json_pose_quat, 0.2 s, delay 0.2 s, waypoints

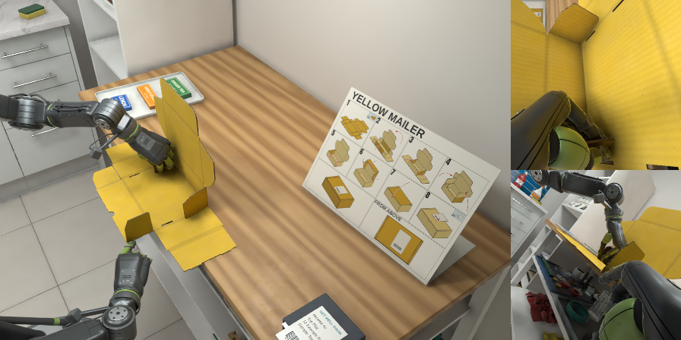R 313 -184 813, 35 57 -74, 38 64 67, 72, tips 15 -12 123, 15 106 124, 7 43 74, -10 40 66, -21 39 60. L 510 53 878, 33 27 -91, -45 89 10, 0, tips 15 -33 126, 21 -46 124, 4 -52 124, -12 -47 122, -25 -48 108. Base. Camera 150 -977 1761, 42 64 -65, 83 -55 0
{"right": {"position": [0.313, -0.184, 0.813], "rotation": [0.096, 0.250, 0.900, 0.345], "gripper": 0.072, "thumb": [0.015, -0.012, 0.123], "index": [0.015, 0.106, 0.124], "middle": [0.007, 0.043, 0.074], "ring": [-0.010, 0.040, 0.066], "little": [-0.021, 0.039, 0.060]}, "left": {"position": [0.510, 0.053, 0.878], "rotation": [0.195, -0.215, 0.952, 0.097], "gripper": 0.000, "thumb": [0.015, -0.033, 0.126], "index": [0.021, -0.046, 0.124], "middle": [0.004, -0.052, 0.124], "ring": [-0.012, -0.047, 0.122], "little": [-0.025, -0.048, 0.108]}, "base": [0.000, 0.000, 0.000]}

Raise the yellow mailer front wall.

{"right": {"position": [0.317, -0.170, 0.859], "rotation": [0.079, 0.278, 0.920, 0.267], "thumb": [0.016, -0.012, 0.123], "middle": [0.006, 0.043, 0.073], "little": [-0.021, 0.039, 0.059]}, "left": {"position": [0.508, 0.058, 0.858], "rotation": [0.185, -0.209, 0.954, 0.106], "thumb": [0.016, -0.051, 0.120], "index": [0.020, -0.043, 0.123], "middle": [0.005, -0.052, 0.124], "ring": [-0.012, -0.046, 0.121], "little": [-0.028, -0.049, 0.109]}}
